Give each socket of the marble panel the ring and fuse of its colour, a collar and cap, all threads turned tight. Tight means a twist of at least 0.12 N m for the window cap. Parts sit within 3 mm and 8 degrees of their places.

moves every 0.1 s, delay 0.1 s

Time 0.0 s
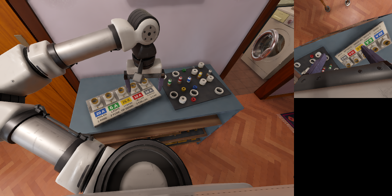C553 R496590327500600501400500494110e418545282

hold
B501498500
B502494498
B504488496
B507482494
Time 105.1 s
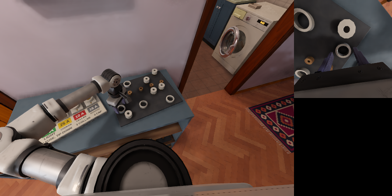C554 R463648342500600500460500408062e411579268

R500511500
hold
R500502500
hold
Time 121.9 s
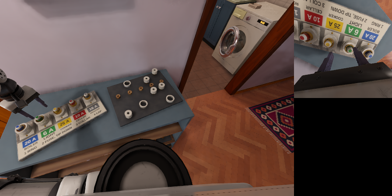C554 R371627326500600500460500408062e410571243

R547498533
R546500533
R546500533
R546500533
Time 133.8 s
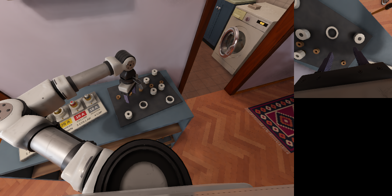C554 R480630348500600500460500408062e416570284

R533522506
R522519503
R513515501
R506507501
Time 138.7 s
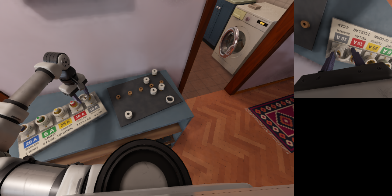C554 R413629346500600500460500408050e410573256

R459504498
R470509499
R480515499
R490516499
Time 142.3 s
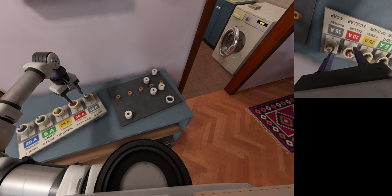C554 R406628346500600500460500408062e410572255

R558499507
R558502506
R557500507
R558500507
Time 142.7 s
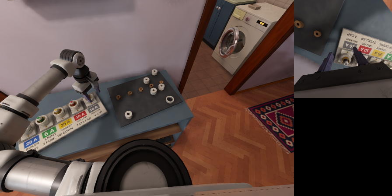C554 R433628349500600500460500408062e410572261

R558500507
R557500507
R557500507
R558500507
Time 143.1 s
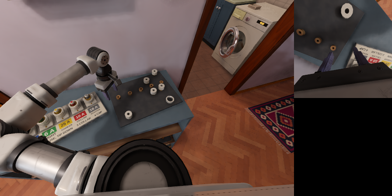C554 R457628351500600500460500408062e412571272

R558500507500500500500
R558500507
R557500507
R557500507e524502542
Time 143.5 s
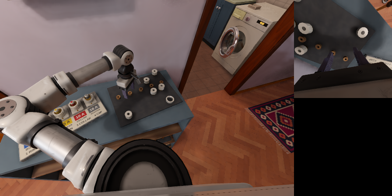C554 R481628354500600500460500408062e418569288

R557500507
R557500507
R557501507
R557504506
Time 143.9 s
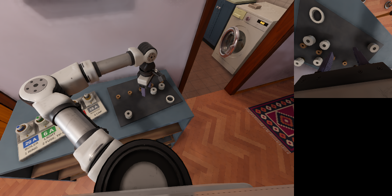C554 R504627357500600500460500408062e430568305

R556511507
R552517507
R544522505
R534523503
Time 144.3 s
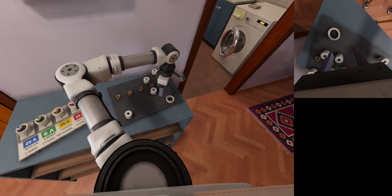C554 R527631359500600500460500408062e445570321

R522519502
R513514502
R506507501
hold
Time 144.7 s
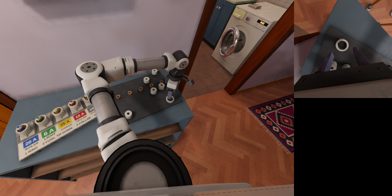C554 R538639360500600500460500408062e454573327

hold
hold
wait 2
R500506500
R500512500
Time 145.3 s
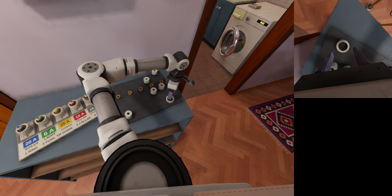C554 R538639360500600500460500408062e454574327

R500518500
R500521500
R500520499
R500516500
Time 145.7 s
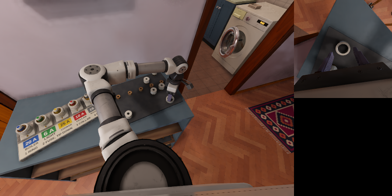C554 R538645360500600500460500408062e454577327

R500513500
R500511500
R500506500
hold
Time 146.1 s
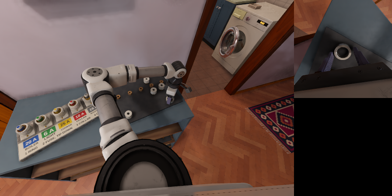C554 R538652360500600500460500408062e455580327

hold
R500500500500500500480
hold
hold
hold
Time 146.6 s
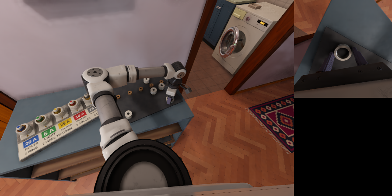C554 R538652360500600500460500408058e455580327

hold
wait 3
R500492500e500498500
R500482500e500494500
R500467500e499486500
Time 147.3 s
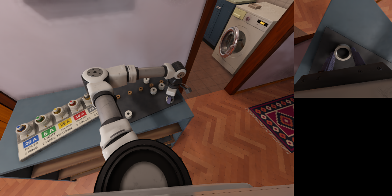C554 R539651360500600500460500408050e455580327

R497456500
R484454500
R470459499
R456473499
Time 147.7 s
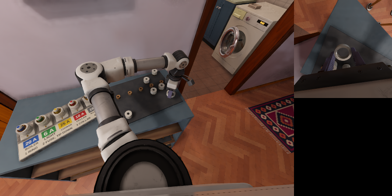C554 R537638360500600500460500408050e452572326

R448486498
R443495498
R443499498
R443500498
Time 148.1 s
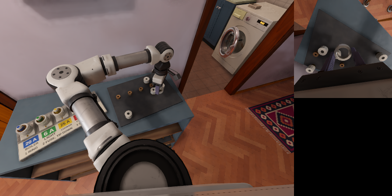C554 R516628359501600500460500408050e437568314

R443501498e471504464
R443500499e473504463
R443500499e476503463
R443500498e479502464
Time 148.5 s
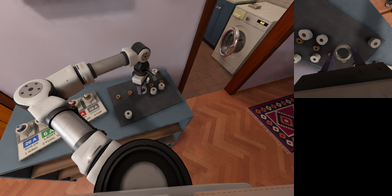C554 R495628359500600500460500408050e424569298

R443500498
R443500498
R443501498
R443500498
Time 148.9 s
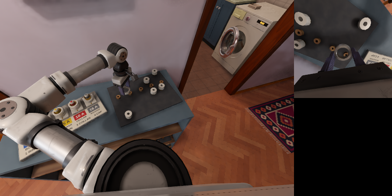C554 R469628358500600500460500408050e416570284

R443500498
R443500498500500500500
R443500499
R443500499
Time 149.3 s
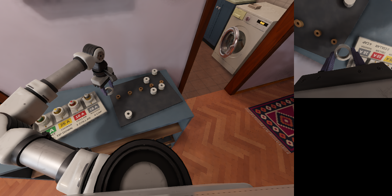C554 R448628358500600500460500408050e413571273

R445501498
R450502498
R458504499
R469509500
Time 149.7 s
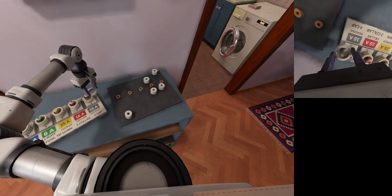C554 R422629357500600500460500408050e411571267

R478514499
R489516499
R496514500
R500509501
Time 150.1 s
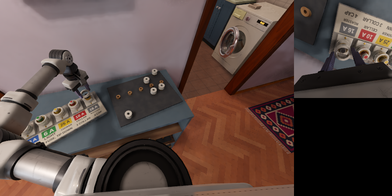C554 R412634357500600500460500408050e411574266

hold
hold
hold
R501502499
R501504499e499507498
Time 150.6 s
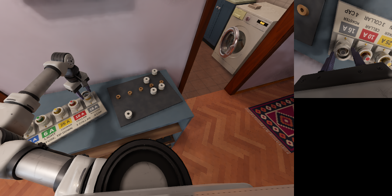C554 R412636357500600500460500408050e411575266

R500508499e499507499
R500511500e500506499
R500512500
R500511500
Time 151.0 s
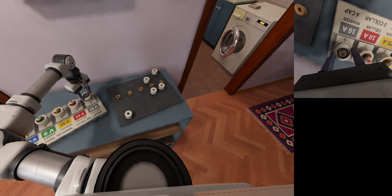C554 R412638357500600500460500408050e411577266

R500506500
hold
hold
R500500500500500500510
R500500500500500500509
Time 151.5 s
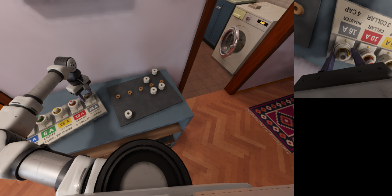C554 R413641357500600500460500408050e411578266

hold
hold
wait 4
R500496500
R500490500500499500492
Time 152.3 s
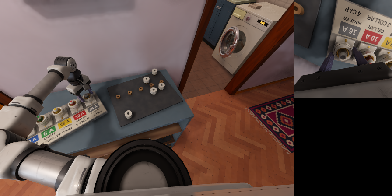C554 R413641357500600500460500408059e411578266

R500481500500495500500
R501475499500489500500
R511473496500481500500
R522475492500473500500
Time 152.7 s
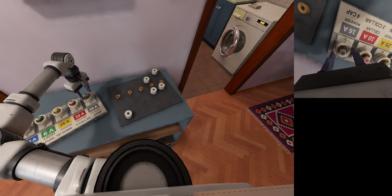C554 R413634357500600500467500406051e411574266

R532483487500464500500
R536490485500458501500e499493490
R538497484500455500500e499497492
R539499484500454500500e499496492
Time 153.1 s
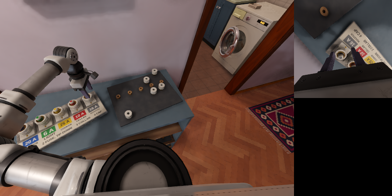C554 R424627352499600500514501401051e410569262

R539500484500454500500e499496493
R539500484499454500500
R539500484500454500500
R539500484500454500500
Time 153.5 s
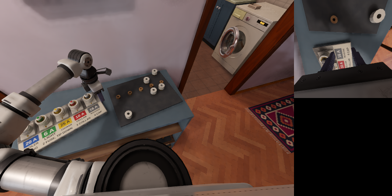C554 R440627345499600500571501429051e410568260

R539501484500454500500
R539503484500454500500
R538507484500454500500
R537510485500454500500
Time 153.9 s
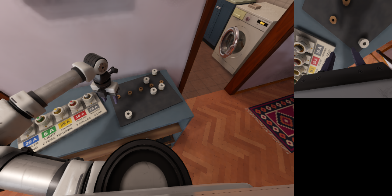C554 R454627340499600500598501479051e411565261

R533513487500454500500e501502510
R528515488500455500500
R522516491500459500500
R516514493500466500500
